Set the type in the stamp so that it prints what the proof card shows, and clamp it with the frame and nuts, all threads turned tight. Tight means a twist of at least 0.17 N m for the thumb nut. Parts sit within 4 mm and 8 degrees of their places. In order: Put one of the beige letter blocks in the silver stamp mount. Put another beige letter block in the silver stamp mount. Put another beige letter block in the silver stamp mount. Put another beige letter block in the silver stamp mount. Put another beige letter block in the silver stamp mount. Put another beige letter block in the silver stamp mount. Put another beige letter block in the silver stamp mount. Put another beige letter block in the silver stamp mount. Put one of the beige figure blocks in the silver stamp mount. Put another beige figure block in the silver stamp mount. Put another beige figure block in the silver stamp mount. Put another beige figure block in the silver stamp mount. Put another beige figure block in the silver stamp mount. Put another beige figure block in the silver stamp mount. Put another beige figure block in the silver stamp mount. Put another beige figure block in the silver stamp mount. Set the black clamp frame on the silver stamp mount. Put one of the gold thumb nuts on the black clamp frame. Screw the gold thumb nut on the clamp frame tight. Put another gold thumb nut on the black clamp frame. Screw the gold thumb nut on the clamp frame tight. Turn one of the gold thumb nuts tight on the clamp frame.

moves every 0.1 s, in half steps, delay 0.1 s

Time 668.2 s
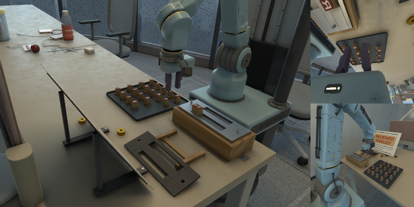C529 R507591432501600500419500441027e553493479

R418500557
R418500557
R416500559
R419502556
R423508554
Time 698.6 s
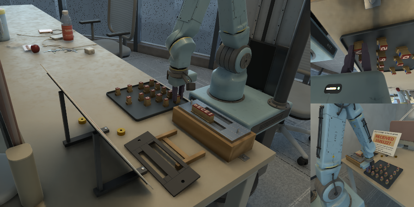C529 R520615457500600500419500441017e551493481

R500482500
R499464499
R500438497
R503418494
R510414477
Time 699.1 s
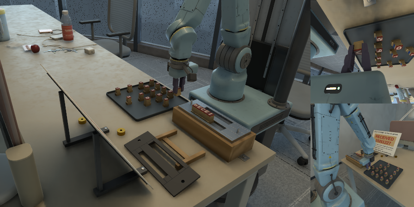C529 R520602456500600500419500441017e561488488

R516422453
R528452428
R536480411
R540496401
R540500401
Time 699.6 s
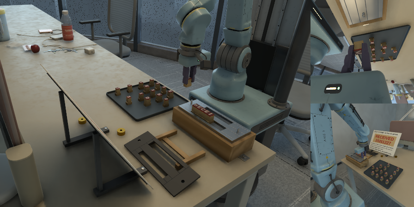C529 R529590436500600500419500441017e566488487

R541502402
R540500403
R538500405e482518448
R537502406
R529506424
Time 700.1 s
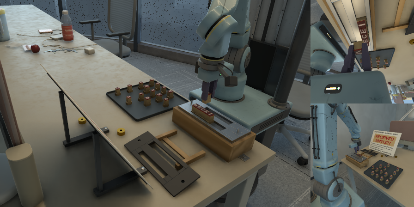C529 R540590410501600500419501441017e562492472

R524512444
R513524468
R504534484
R500534497
R499530501
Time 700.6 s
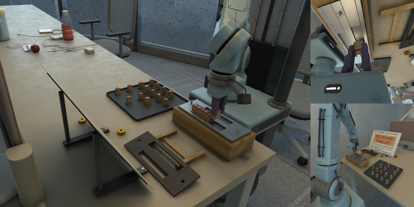C529 R543597401501600500419501441017e560496463

R497518503
hold
hold
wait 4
R499502501
R500504503501500501500
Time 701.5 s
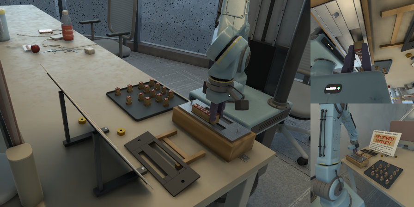C529 R543600402501600500419500441017e559497462

R500508503
R500510500
R499510501
R499508504
hold
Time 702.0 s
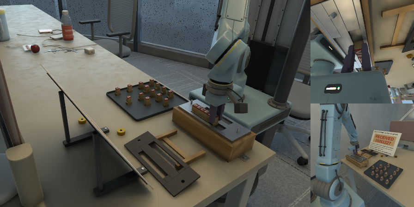C529 R542602402500600500419500441017e559497461

R499504501
hold
hold
hold
R500500500500500500510
hold
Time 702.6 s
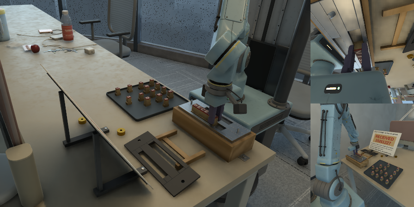C529 R542602403500600500419500441017e559498461

hold
hold
R499500499
hold
R497490497
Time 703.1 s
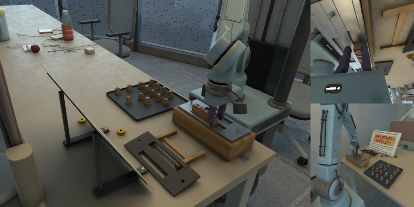C529 R542602402500600500419500441027e559498461

R499472499
R491456513
R475448534
R459456557
R447480576
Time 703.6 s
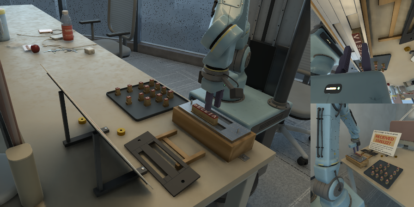C529 R537592409500600500419500441027e561493471

R439496588
R437500589500500500500
R436500591
R437500592
R436500591
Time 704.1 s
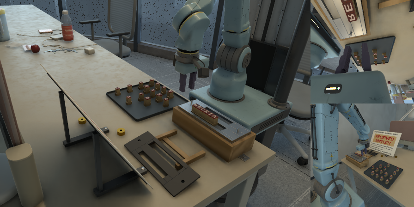C529 R519591434500600500419500441027e560490483

R436500591
R436502591
R437500589500500500500
R437502586
R439506585
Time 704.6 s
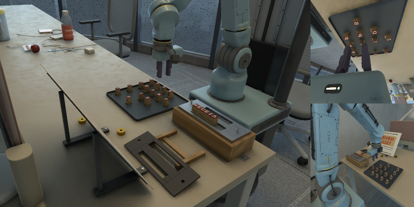C529 R502591458500600500419500441027e556489490

R448516574
R460530558500500500500
R472546539
R483556525
R491556513e456518498
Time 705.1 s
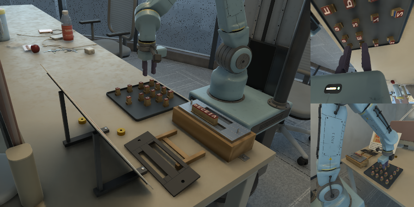C529 R491601472500600500420500441027e546493490

R497546506
R500530503
R501512499
hold
hold
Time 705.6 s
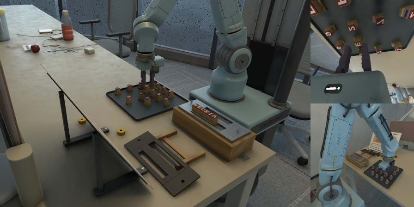C529 R491608473500600500420500441027e540495490

hold
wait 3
R499510501
R499522501
R501526501
R501522501
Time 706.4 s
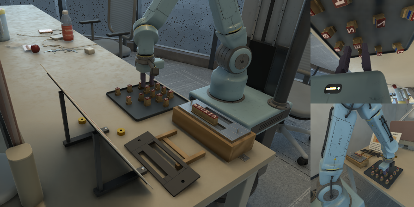C529 R491612473500600500420500441027e538496489

R501518501
R501514501
R501508501
hold
hold
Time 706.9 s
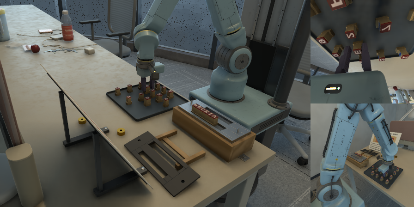C529 R491615474500600500420500441027e536497488

hold
R500500500500500500482
hold
hold
hold
hold
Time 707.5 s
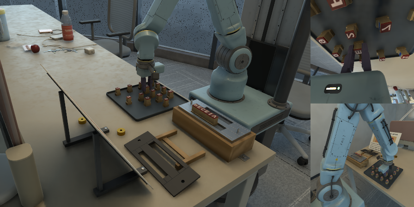C529 R491615474500600500420500441017e536497488

hold
R500490500
R500474500
R500450500
R499426499
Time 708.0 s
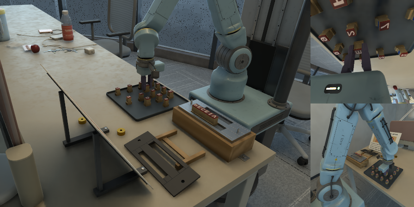C529 R491611474500600500419500441017e540495490

R508416488
R521416468
R537438447
R549466431
R559488418
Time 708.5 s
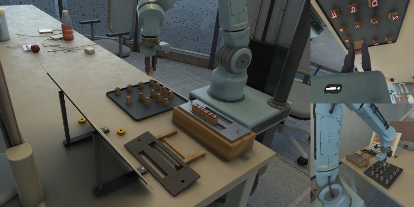C529 R497591465500600500419500441017e556489492

R559498415
R559500415500500500500
R559500415
R561500415
R560502417
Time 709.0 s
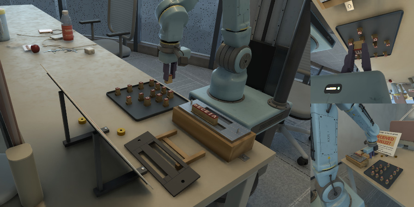C529 R514590442500600500419500441017e560489486

R559500415
R560500414
R560500414
R559500415
R559500418
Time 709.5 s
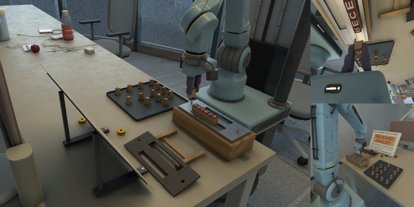C529 R532590416500600500419500441017e561492475

R557500420500500500500
R551504430e495516458
R540508444
R525516464
R513530480
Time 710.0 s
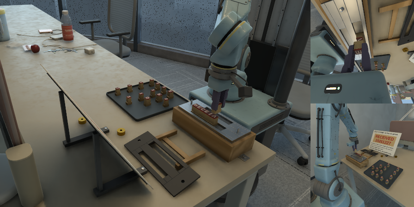C529 R544591400500600500419500441017e561495465

R503536494
R499534501
R499524504
hold
hold
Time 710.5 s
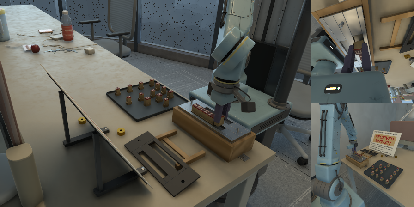C529 R545599399500600500419500441017e560498461

R500500500
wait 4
R499502501
R499504501499500499500
R499508501
R499510501
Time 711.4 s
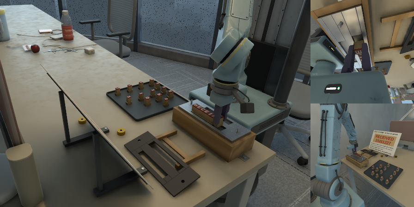C529 R545600399501600499419500441017e559498461

R499510501
R499508504
hold
R499504501
hold
